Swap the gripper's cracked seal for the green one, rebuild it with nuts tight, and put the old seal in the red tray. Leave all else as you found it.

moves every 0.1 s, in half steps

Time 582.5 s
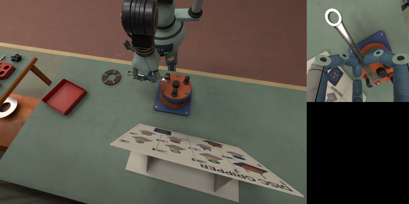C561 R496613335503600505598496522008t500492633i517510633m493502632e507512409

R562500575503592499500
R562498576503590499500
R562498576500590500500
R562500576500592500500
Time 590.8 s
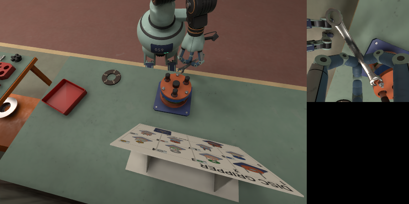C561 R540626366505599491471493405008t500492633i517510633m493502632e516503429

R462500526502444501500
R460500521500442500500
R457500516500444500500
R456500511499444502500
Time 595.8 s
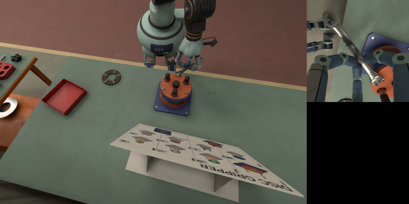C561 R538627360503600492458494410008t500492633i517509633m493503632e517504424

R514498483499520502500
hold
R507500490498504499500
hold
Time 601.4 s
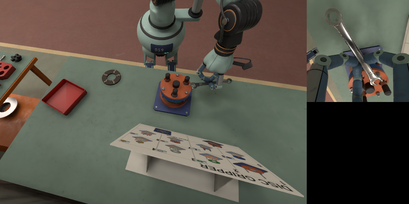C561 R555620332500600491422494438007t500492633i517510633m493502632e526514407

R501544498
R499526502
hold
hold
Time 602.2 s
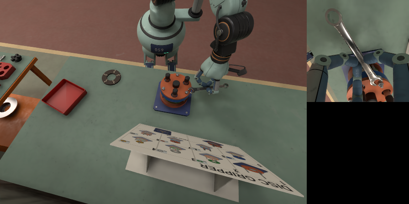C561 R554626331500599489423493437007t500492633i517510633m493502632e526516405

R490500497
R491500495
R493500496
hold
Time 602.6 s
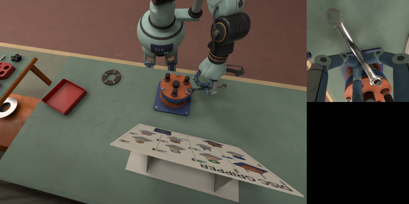C561 R553627331500599489423493437007t500492633i517510633m493502632e526516404

hold
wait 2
R496500499
R490500497
R489500496
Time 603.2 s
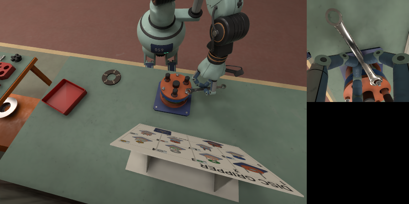C561 R552627330500599489423493437007t500492633i517510633m493502632e525516404

R491498495502502501500
R497498489502512501500
R501500484500522500500
R504500482500528500500
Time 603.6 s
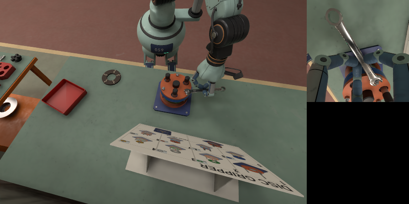C561 R551626328499599490418494444007t500492633i517510633m493502632e525517403

R504500482500530500500
R502500482498530499500
R500500481497530501500
R500500481499530502500
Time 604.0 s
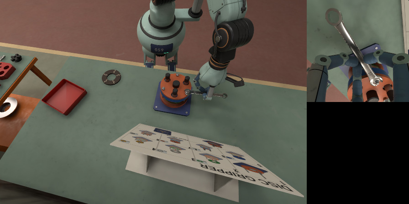C561 R551626324497599490407493464007t500492633i517510633m493502632e527519400

R499500483500528500500
R500500487500516500500
R499500496500506500500
hold
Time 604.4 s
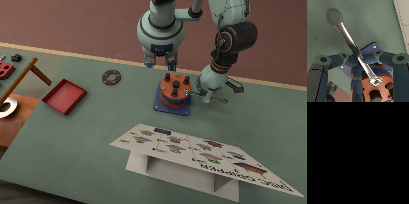C561 R551627322495599491403493477007t500492633i517510633m493502632e527521398

hold
R499500491500510500500
R497500484500522500500
R497500484500526500500
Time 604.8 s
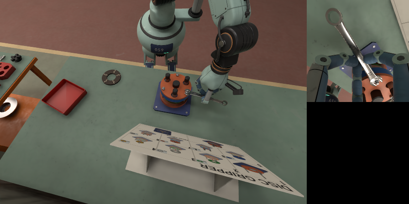C561 R551627320495599491401494485007t500492633i517510633m493502632e528522397

R495500484498526499500
R495500484498526499500
R493500483500526500500
R493500483500528500500
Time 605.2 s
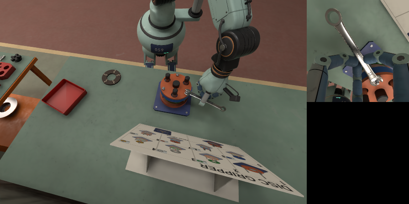C561 R549627317494599492400494504007t500492633i517510633m493502632e528524395

R492500485500524500500
R495500490500514500500
hold
hold
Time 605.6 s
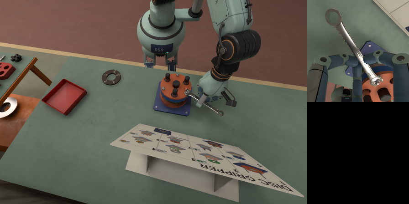C561 R549627315493599493402494516007t500492633i517510633m493502632e528525393

hold
R494500492500514500500
R490500484500526500500
R487500481500532500500
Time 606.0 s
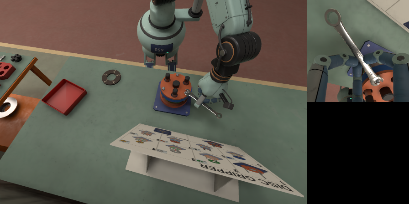C561 R547627314492600494404494529007t500492633i517510633m493502632e528526392

R485500482498532499500
R485500482498532499500
R484500484500530500500
R489500488500518500500
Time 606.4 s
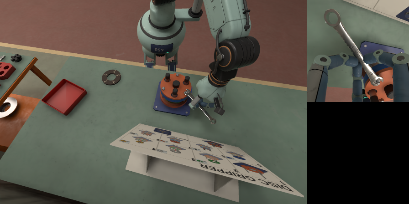C561 R545627311491600496413495549007t500492633i517510633m493503632e527529390

hold
hold
R492500493500512500500
R487500489500522500500
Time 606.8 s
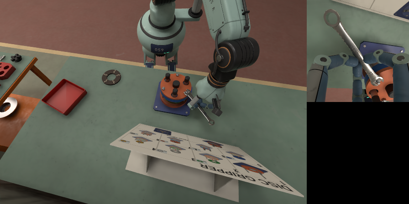C561 R544627310491600496415495553007t500492633i517510633m493503632e527529389

R483500488500526500500
R481498488500526500500
R481500488500526500500
R482500490500524500500
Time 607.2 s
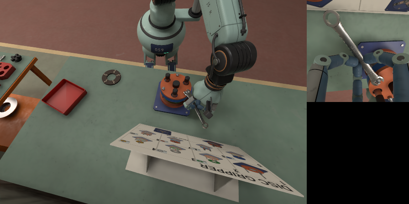C561 R541627309491600498427495568007t500492633i517510633m493503632e526531387

R485500493499514502500
R491500495
R495500496500502500500
hold
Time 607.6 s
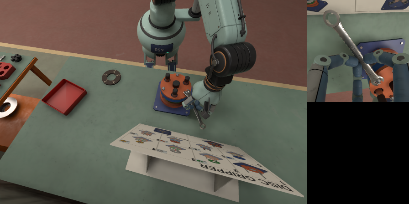C561 R540627308490600498432495573007t500492633i517510633m494503632e526531387

hold
R491500495500506500500
R485498493500512500500
R483498493500516500500
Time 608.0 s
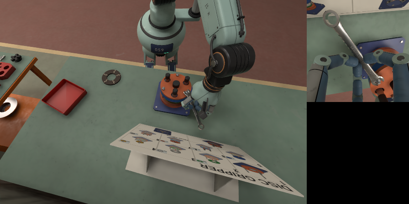C561 R539626308490600499436495577007t500492633i517510633m494503632e526532387

R483500494500516500500
R483500494500516500500
R483500494500516500500
R483500494500516500500
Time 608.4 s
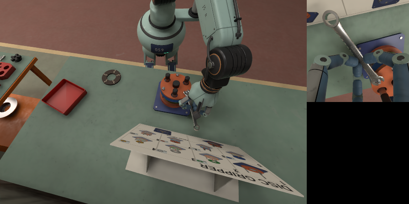C561 R538627307491600500446495584007t500492633i517509633m494503632e525532386

R483500494500516500500
hold
hold
hold
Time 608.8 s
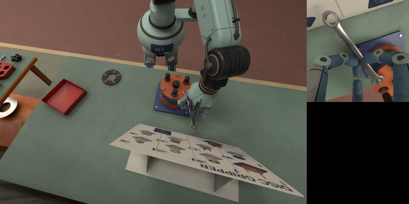C561 R537627307491600501450495587007t500492633i517509633m494503632e524533385

R494500498500494500500
R500500500500486500500
R504498501500482500500
R506498502500484500500
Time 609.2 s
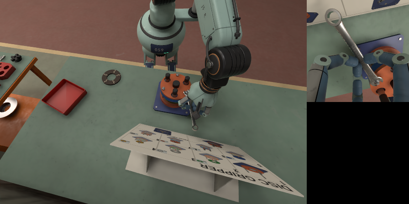C561 R537626307491600500442495582007t500492633i517510633m493503632e525532386

R504500501500490500500
hold
hold
hold
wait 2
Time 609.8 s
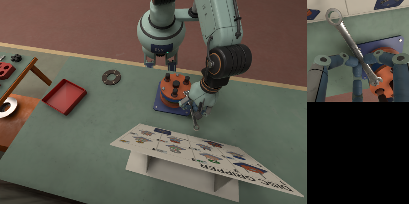C561 R538627307491600499440495580007t500492633i517510633m493503632e525532386

R502500501
hold
hold
hold
R502498492
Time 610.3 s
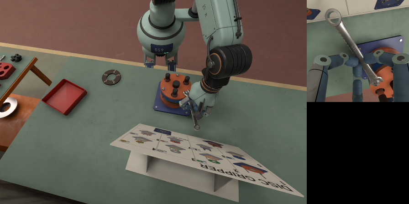C561 R538627307491600499440495580007t500492633i517510633m493503632e525532386

R504498487
R507500483
R507500483
R507498483
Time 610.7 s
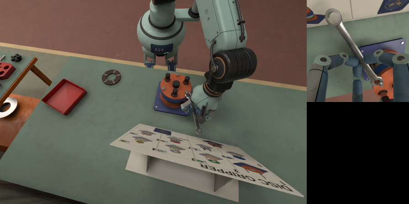C561 R539626304491600499440495580007t500492633i517510633m493503632e526535384

R507498485
R502498492
R501498498
hold
hold
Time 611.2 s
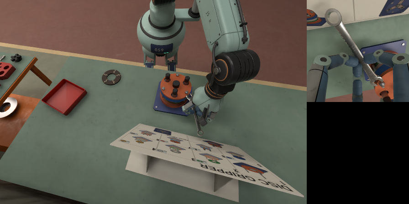C561 R540626302491600499440495580007t500492633i517510633m493503632e526536383

R517500507497476501500
R534500517496452501500
R541498524497444501500
R538500527500442500500
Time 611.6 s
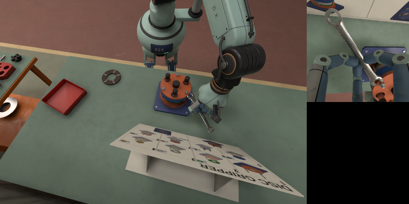C561 R546626305490599495420495560007t500492633i517510633m493503632e529533386

R533500529500442500500
R529500534500444500500
R526500538500446500500
R523498539501444498500
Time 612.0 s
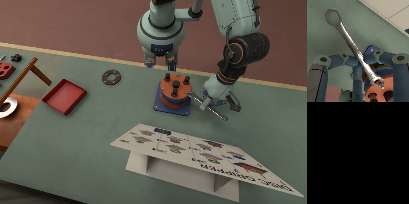C561 R553626312493599491402495521007t500492633i517510633m493503632e530527392

R516500541501444498500
R512500542500448500500
R506498527500466500500
hold
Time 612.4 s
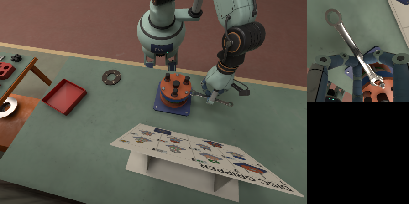C561 R556626320497599488401495485007t500492633i517510633m494503632e529522397

hold
hold
R497502501502500501500
R496504501
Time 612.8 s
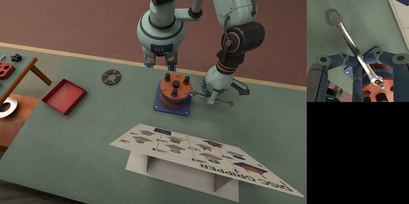C561 R556626320497599489401495485007t500492633i517510633m494503632e529522397

R494504500
R491502501
R491500501
R493498502
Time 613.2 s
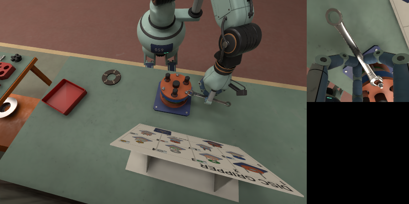C561 R554627320497599490401495485007t500492633i517510633m493503632e528522397

R496498501
hold
hold
R496500501
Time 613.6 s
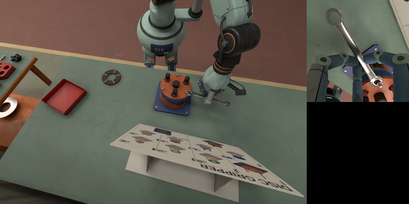C561 R553627320497599490401495485007t500492633i517510633m493503632e528522397

R489500501
R487500500
R489500501500502500500
R493500496500508500500
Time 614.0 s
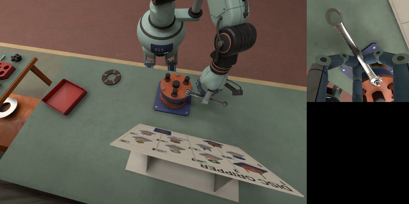C561 R551627320497599490401495486007t500492633i517510633m493503632e527521398

R495498490499516502500
R497500489499520502500
R497500489500520500500
R494498486500520500500
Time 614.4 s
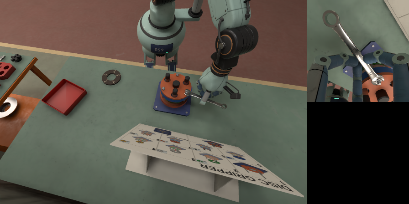C561 R550627319495599491400495500007t500492633i517509633m494503632e528522396

R493498481500520500500
R492498479498520499500
R492500480498518499500
R494500486500512500500
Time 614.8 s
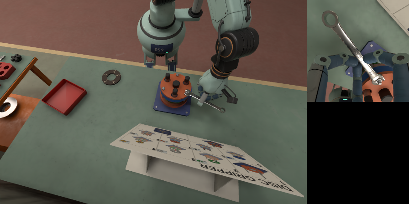C561 R549627317494599491401495513007t500492633i517509633m494502632e528524395

hold
hold
hold
R494498486497508501500
R491498482497514501500
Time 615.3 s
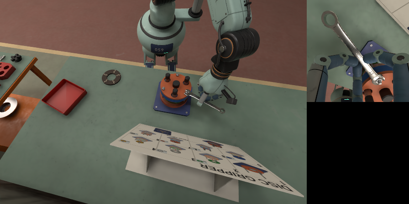C561 R549627316493599491402495517007t500492633i517509633m494502632e528524394

R491500482500516500500
R491500482500516500500
hold
R494498487
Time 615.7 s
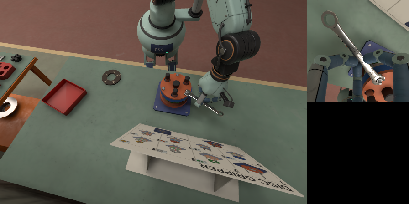C561 R548627315493599492404495526007t500492633i518509633m494503632e528525393

R493498489500502500500
hold
R495500490
R496500492498496499500
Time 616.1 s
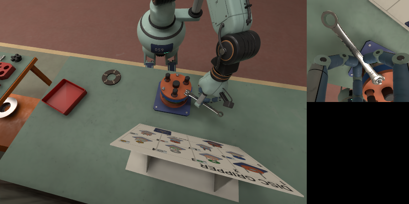C561 R548627315493599493404495526007t500492633i518509633m494503632e528526393

R499498496498490499500
R501498498500488500500
R502500501500486500500
R501500503500486500500
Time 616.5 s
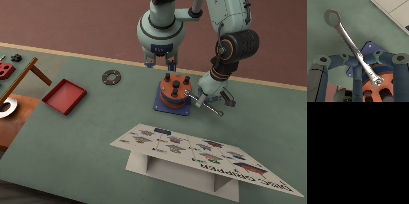C561 R549627315494599491402495518007t500492633i517510633m493503632e528525394

R503498505500488500500
R503498503500492500500
hold
R500500500
